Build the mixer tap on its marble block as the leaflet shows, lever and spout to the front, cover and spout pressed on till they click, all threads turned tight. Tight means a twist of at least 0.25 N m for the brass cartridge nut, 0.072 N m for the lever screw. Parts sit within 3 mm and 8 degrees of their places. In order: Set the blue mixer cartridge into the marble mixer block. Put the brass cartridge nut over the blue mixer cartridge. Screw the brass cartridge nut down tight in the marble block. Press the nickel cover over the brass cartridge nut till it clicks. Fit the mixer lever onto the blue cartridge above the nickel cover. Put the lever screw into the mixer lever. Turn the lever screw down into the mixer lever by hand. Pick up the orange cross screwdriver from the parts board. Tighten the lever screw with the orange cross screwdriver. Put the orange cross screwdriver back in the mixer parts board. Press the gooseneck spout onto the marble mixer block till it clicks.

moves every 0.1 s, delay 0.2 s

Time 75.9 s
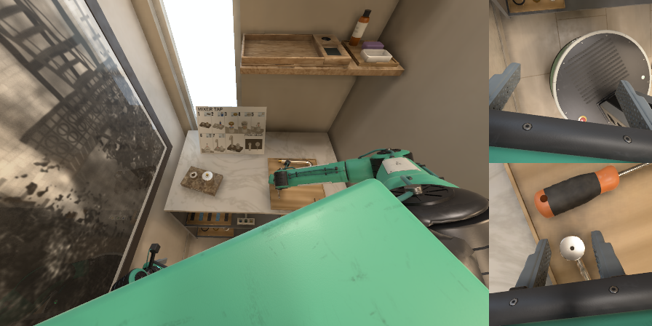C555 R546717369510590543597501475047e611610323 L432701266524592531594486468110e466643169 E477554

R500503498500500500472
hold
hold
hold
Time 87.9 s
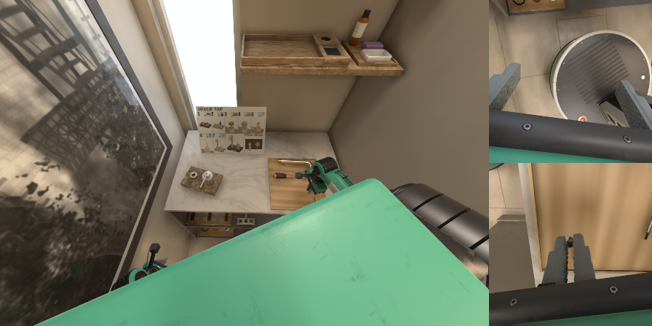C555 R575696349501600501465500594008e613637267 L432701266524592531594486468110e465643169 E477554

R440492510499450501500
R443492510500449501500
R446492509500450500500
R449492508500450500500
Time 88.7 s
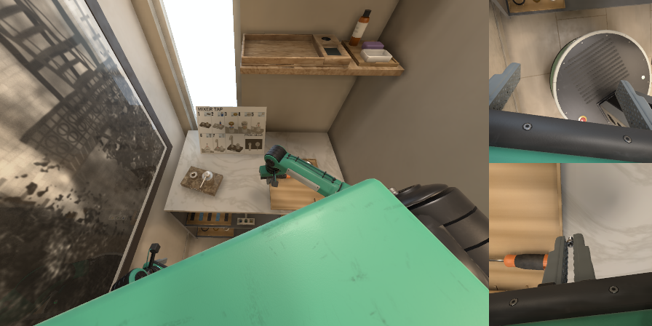C555 R523690358500600500410500457008e600634304 L432701266524592531594486468110e466643169 E477554

R460493506500449500500
R462493506500449500500
R464493506500450500500
R465494505500449500500
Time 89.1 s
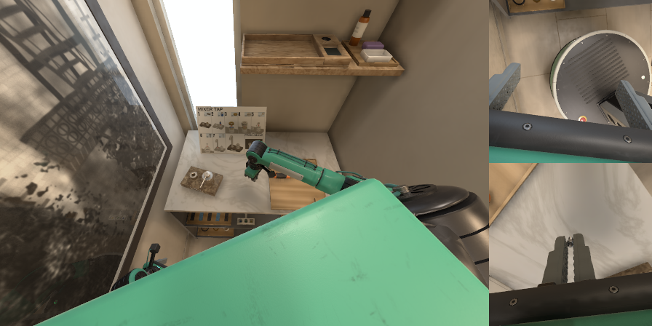C555 R506687361500600501466501406008e589630318 L432701266524592531594486468110e466643169 E477554

R467494505500449500500
R467494505500450501500
R467494506500450500500
R466494505500449500500
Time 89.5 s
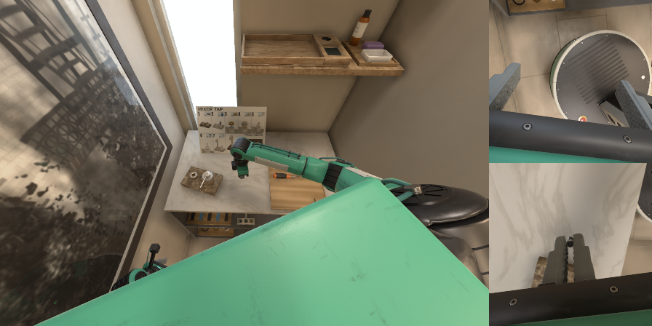C555 R493685363500600501534500406008e577625329 L432701266524592531594486468110e466642169 E477554

R466493505500449500500
R467494505500449500500
R467494506500450500500
R466493506500449500500
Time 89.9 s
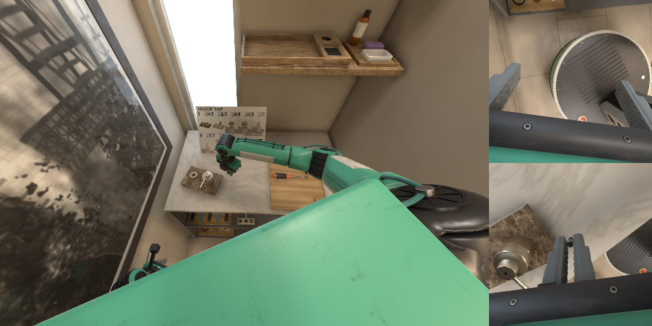C555 R478683366500600500590500457008e564618338 L432701266524592531594486468110e466642169 E477554

R466494505500449501500
R467495505500450501500
R467498505500451500500
R469506505500455500500
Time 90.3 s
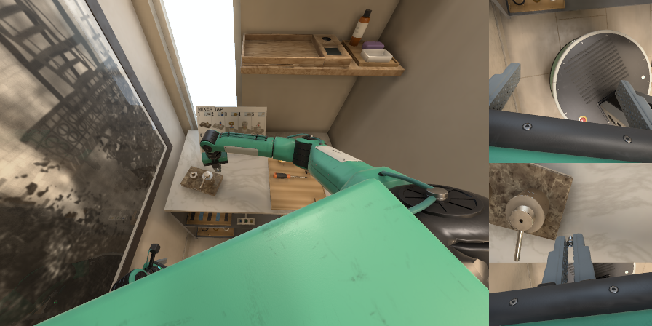C555 R461681369500600500590500543008e549611343 L432701266524592531594486468110e466642169 E477554

R474514504500462500500
R485514502501478500500
R495509501501492501500
R500504500500497501500
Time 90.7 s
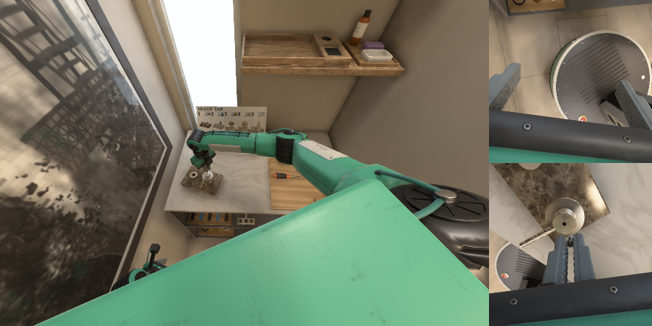C555 R450685371501600500556500583008e535609342 L432701266524592531594486468110e466642169 E477554

hold
hold
hold
hold
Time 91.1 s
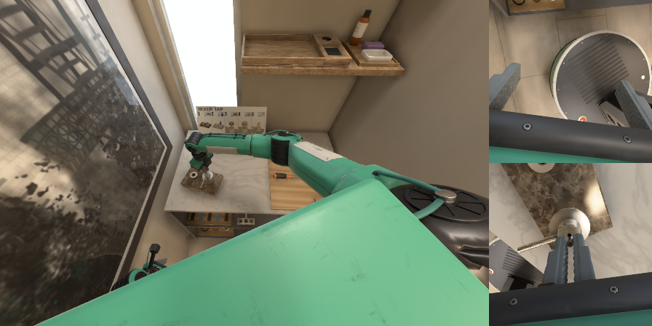C555 R449687371500600500553500585008e535609342 L432701266524592531594486468110e466642169 E477554

R501499499
R502499498
hold
hold
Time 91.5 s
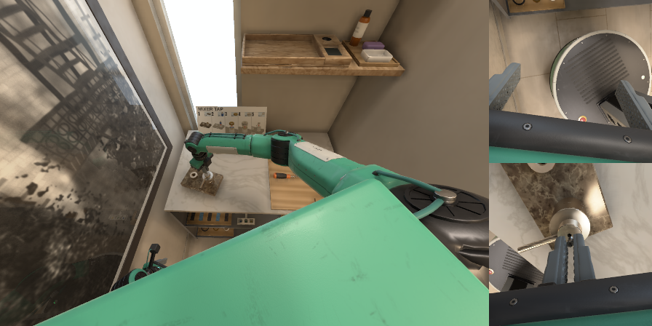C555 R449687371500600500553500585008e535609342 L432701266524592531594486468110e466642169 E477554

hold
R499502499
R498505499
R499504498
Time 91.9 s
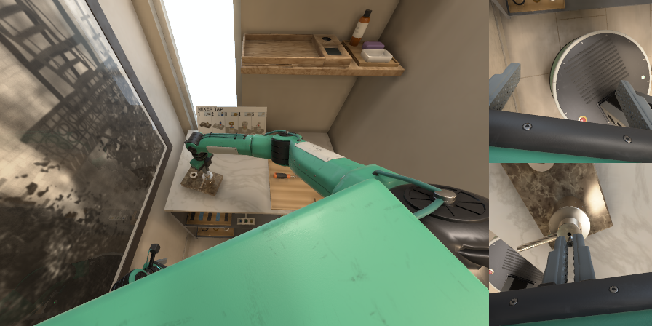C555 R449688371500600500553500585008e535609342 L432701266524592531594486468110e466642169 E477554

R501502498
R502501498
R502501498
R501501499
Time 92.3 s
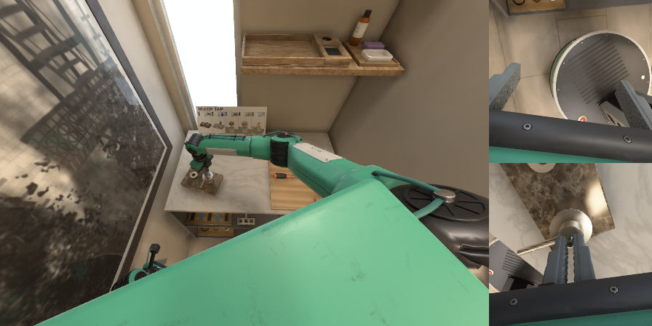C555 R449690370500600500553500585008e534610341 L432701266524592531594486468110e466642169 E477554

R500501500
R500502500
R501503500
R501504499
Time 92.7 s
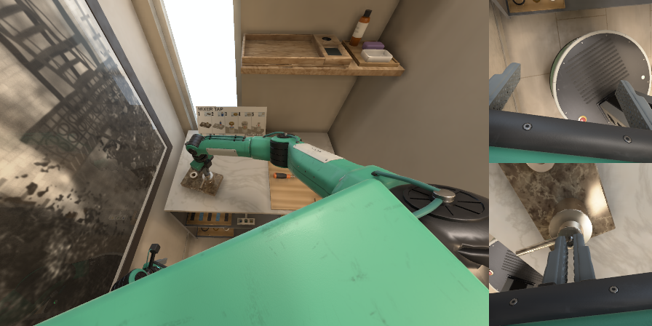C555 R449691371500600500553500585008e534610341 L432701266524592531594486468110e466642169 E477554

R500505499
R500503499
hold
hold
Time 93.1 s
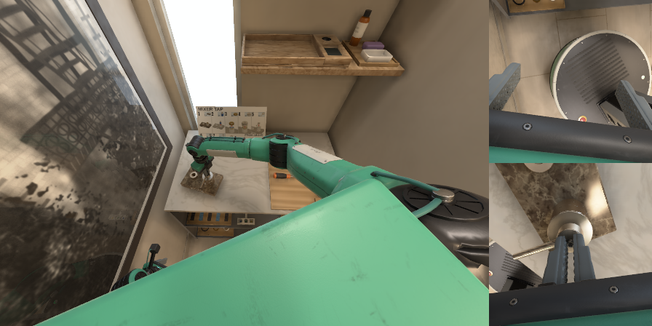C555 R449692371500600500553500585008e533611340 L432701266524592531594486468110e466642169 E477554

R500500499501523500500
R500500499501547501500
R500500500500554501500
R501500500500554501500
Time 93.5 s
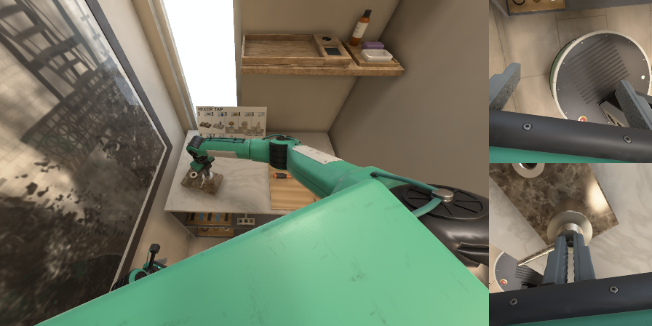C555 R449692371500600501585500553008e534613339 L432701266524592531594486468110e466642169 E477554

R501500500500554500500e499507494
R501500500500555500500
R501500499501555500500
R502500499501555500500
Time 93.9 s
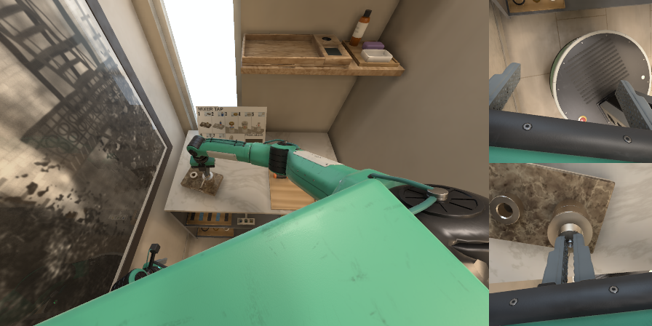C555 R449692371500600500596500473008e534617336 L432701266524592531594486468110e466642169 E477554

R502499499500555501500
R502499499500555501500
R502499498500555500500
R502499498500555500500
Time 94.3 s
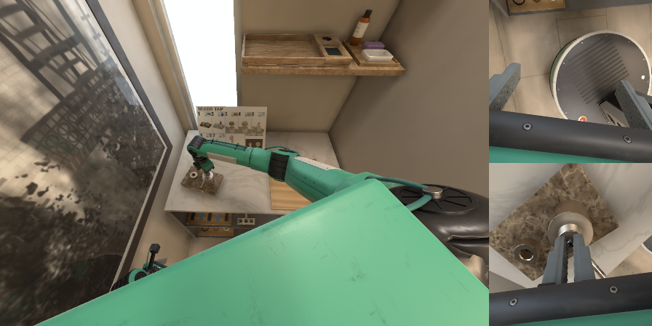C555 R450692371499600501553501415008e534622332 L432701266524592531594486468110e466642168 E477554

R502499497500554500500e496507491
R502499497500554500500
R502499497500555500500
R502499497499555500500
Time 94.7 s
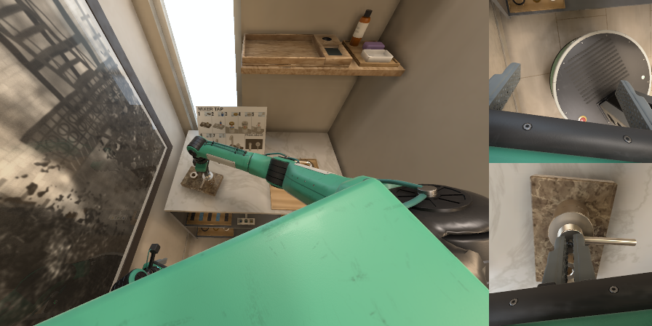C555 R450693370500600501473501404008e533626327 L432701266524592531594486468110e467642168 E477554

R501499496499554500500
R501499496500555500500
R501498496500555501500
R500498496499554501500
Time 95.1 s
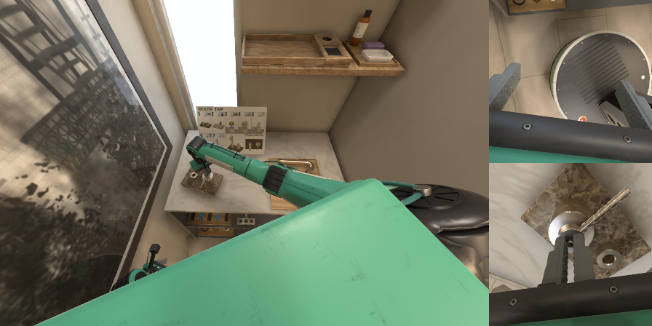C555 R450693370500600502406500466008e529630321 L432701266524592531594486468110e467642168 E477554

R500498496499554501500e489505489
R500498496499555501500e489505489
R500498496499554501500e488505487
R499498496499554501500e486504486
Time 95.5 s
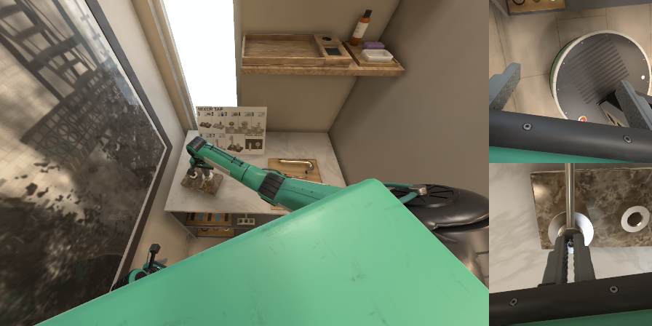C555 R450693370500600501407499538008e526633315 L432701266524592531594486468110e466642168 E477554

R499498497500554501500e485504486
R499498497500550501500
R499498497499532501500
R499498497499511500500
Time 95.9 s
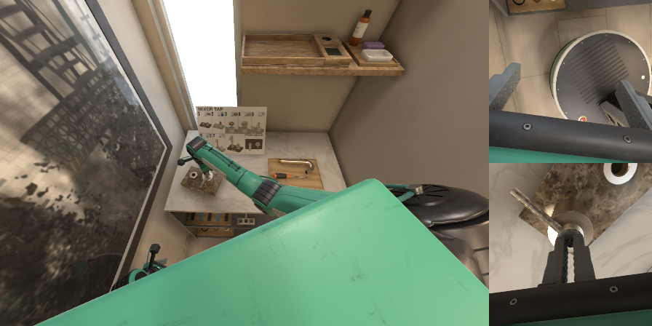C555 R450693371500600501469499595008e520635309 L432701266524592531594486468110e466642168 E477554

hold
hold
R499498497499499501511
hold
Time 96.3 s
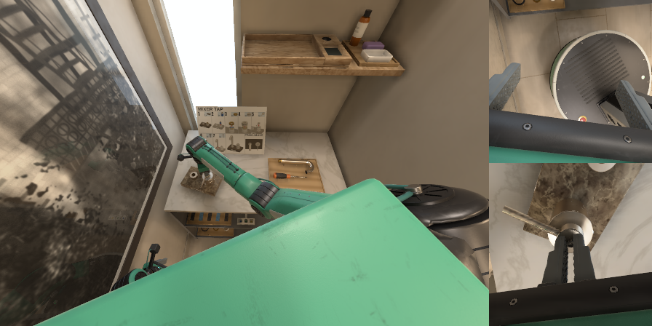C555 R450693371500600501473499596008e519635308 L432701266524592531594486468110e466642168 E477554

R500498498500500500500
hold
R501499500500496500500
R501498500500477500500
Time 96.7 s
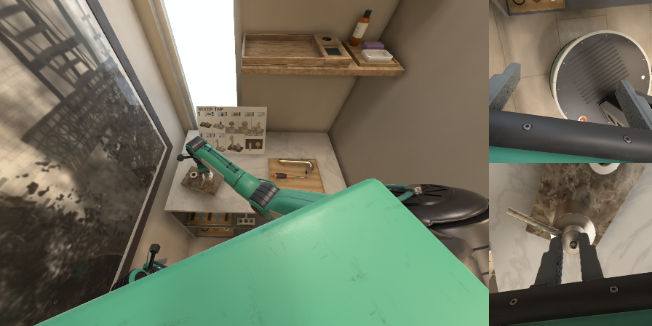C555 R449693370500600500473500596019e519635308 L432701266524592531594486468110e466642169 E477554

R501498500500456500500
R501499499500447500500
R502500499499446500500e514494518
R502499499499446500500
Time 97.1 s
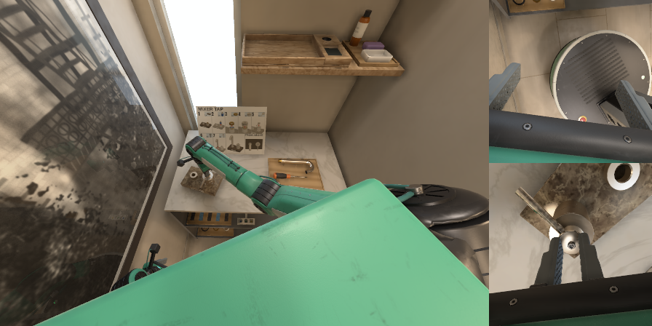C555 R449692370500600501425499567019e523634312 L432701266524592531594486468110e466642169 E477554

R502499500500446500500
R502499499500446500500
R502498499499446500500
R501499500499445500500
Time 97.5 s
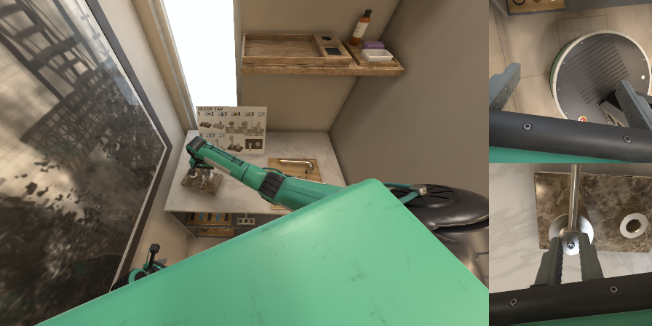C555 R450692370500600501402500479019e528632319 L432701266524592531594486468110e466642169 E477554

R501499501500446500500
R501499499500446500500
R501498500500447500500e506488515
R501499500500446499500
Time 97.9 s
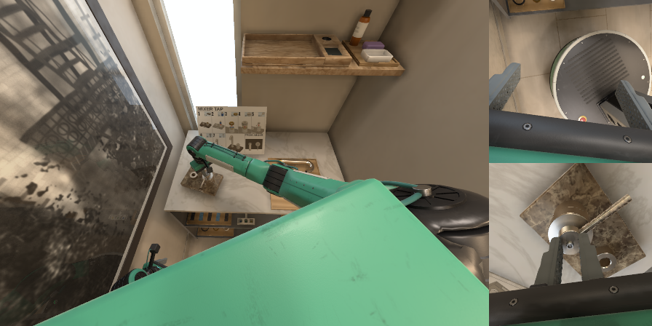C555 R450692370499600501450500413019e531628325 L432701266524592531594486468110e466642169 E477554

R501499501500446499500
R501499500499447500500
R501498500499446500500
R500499500500445500500
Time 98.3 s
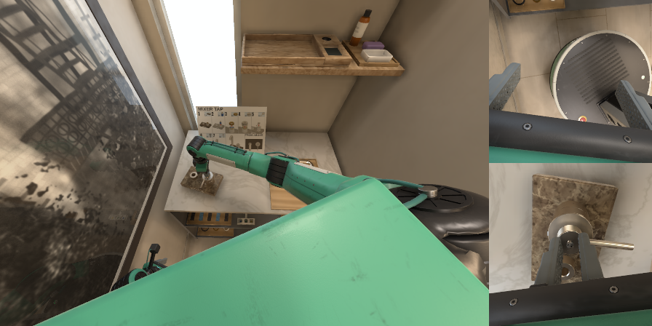C555 R450692371500600500531500405019e533623330 L432701266524592531594486468110e466642169 E477554

R500499500500446500500
R500498499500446500500
R500498499500446500500
R500499499500446500500
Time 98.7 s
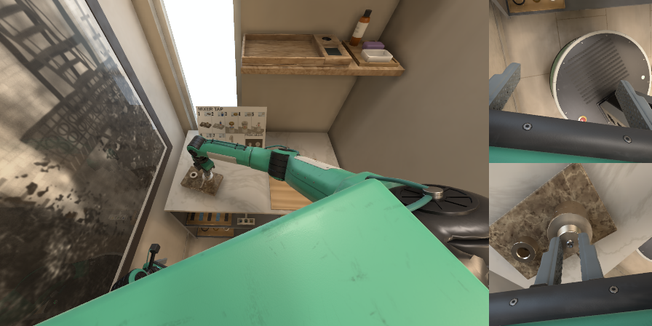C555 R450692371500600501586501450019e534619335 L432701266524592531594486468110e466642169 E477554

R500499500500446500500
R500499500500445499500
R500498500500446499500e498487509
R500498498499446500500
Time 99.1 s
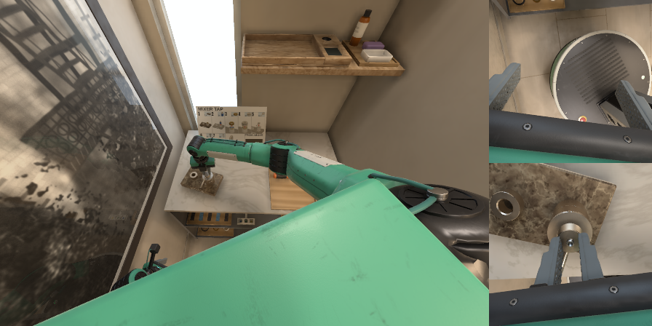C555 R449692371500600501591499541019e534615338 L432701266524592531594486468110e466642169 E477554

R501498499499450500500
R500499499500469500500
R500499499500490500481
hold
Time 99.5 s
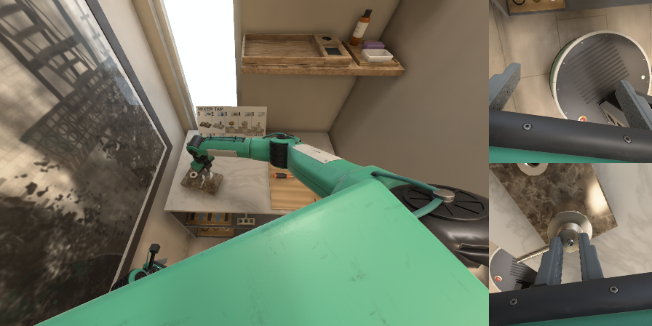C555 R449692371500600501554499584019e534611341 L432701266524592531594486468110e466642169 E477554

hold
hold
R501499499500504500500
R501499499500523501500
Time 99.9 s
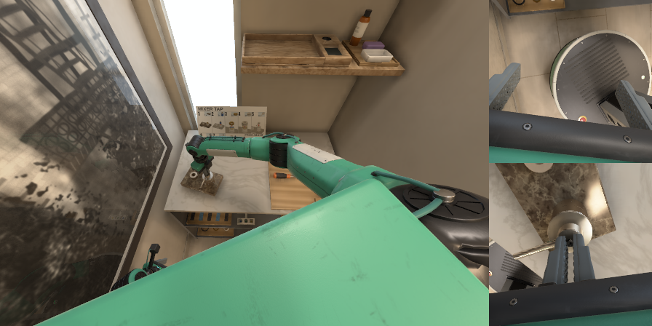C555 R449692371500600500553500585008e534611341 L432701266524592531594486468110e466642169 E477554

R501499499500544501500
R501499499500553500500
R501499499500555500500
R502499499500554500500
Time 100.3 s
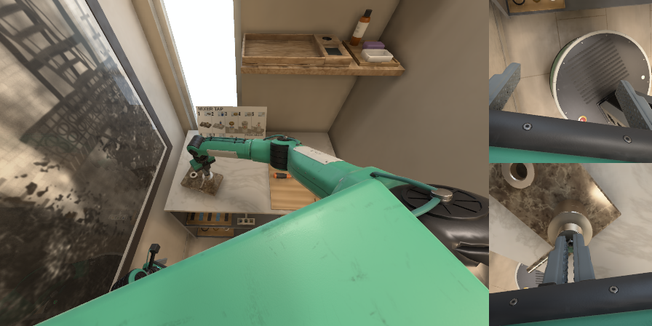C555 R449692371500600500590500543008e534614339 L432701266524592531594486468110e466642168 E477554

R502499499500554500500e499506494
R502499499500554500500
R502499499500554500500
R502499499500554500500
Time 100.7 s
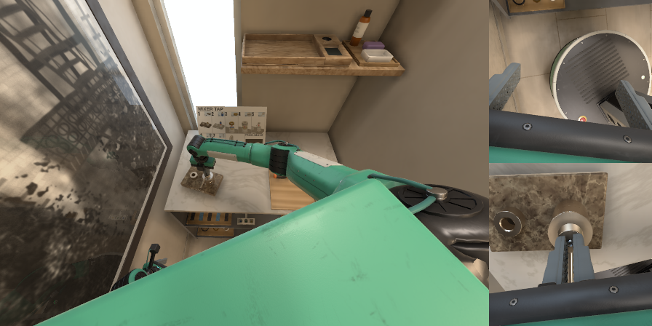C555 R450692371500600500593500462008e534617335 L432701266524592531594486468110e466642168 E477554

R502499499500554500500
R502499499501554500500
R503499499501554500500
R502499498500554500500
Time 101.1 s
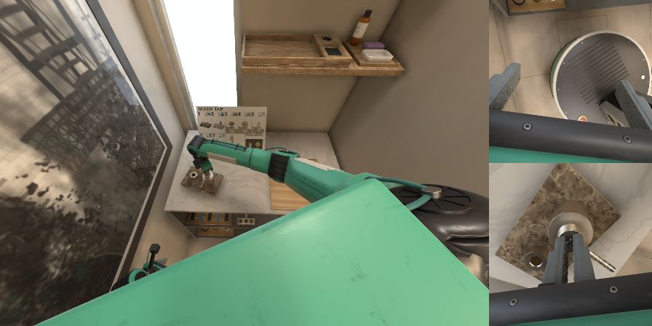C555 R450692371500600501524501403008e534622331 L432701266524592531594486468110e466642168 E477554

R502499498500555500500
R502499498500554500500e495508491
R502499498500554500500
R502499498500555500500
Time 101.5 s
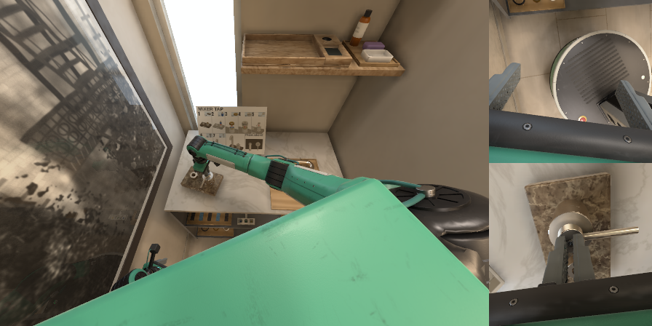C555 R450692371500600501453501412008e532627326 L432701266524592531594486468110e467642168 E477554

R502499498500554500500
R501499498500554501500
R501499498500554501500
R501499498499554500500
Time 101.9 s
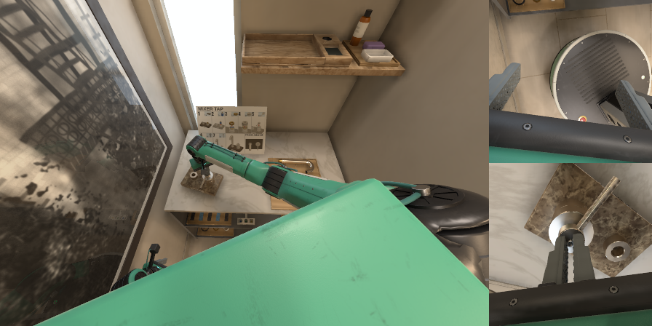C555 R450692371500600501401500487008e529631320 L432701266524592531594486468110e467642168 E477554

R501499498499554500500e489504489
R501499499500553500500
R501499499500554500500
R501499499500554501500
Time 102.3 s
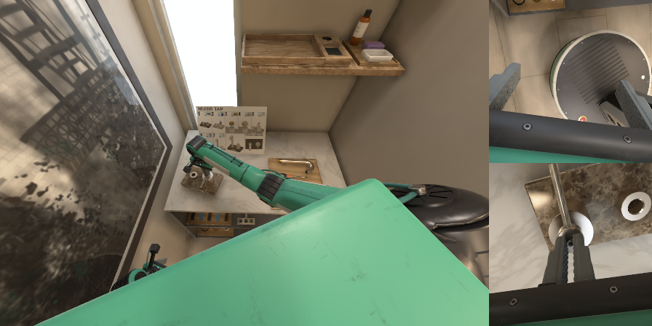C555 R450692371500600500424500565007e525633314 L432701266524592531594486468110e467642168 E477554

R501499499501550500500
R501499499501531500500
R501499499500510500500
hold
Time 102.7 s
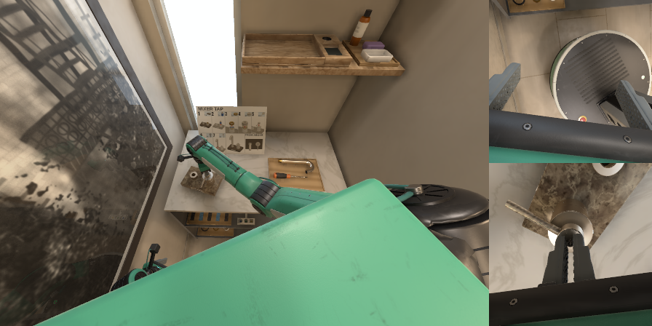C555 R450692371500600501473499596007e520635308 L432701266524592531594486468110e467642169 E477554

hold
R501499499500499500512
hold
hold
